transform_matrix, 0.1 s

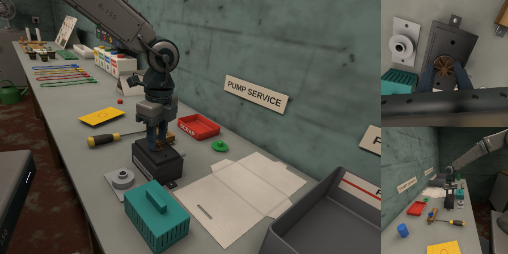R 519 1 93, 0 0 -100, 76 65 0, 34. Base. Camera 403 -480 400, 35 82 -46, 93 -35 10
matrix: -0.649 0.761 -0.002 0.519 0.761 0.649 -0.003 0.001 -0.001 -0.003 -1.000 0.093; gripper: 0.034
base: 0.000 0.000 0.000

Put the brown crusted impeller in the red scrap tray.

matrix: -0.649 0.761 -0.001 0.519 0.761 0.649 -0.002 0.001 -0.001 -0.002 -1.000 0.108; gripper: 0.028
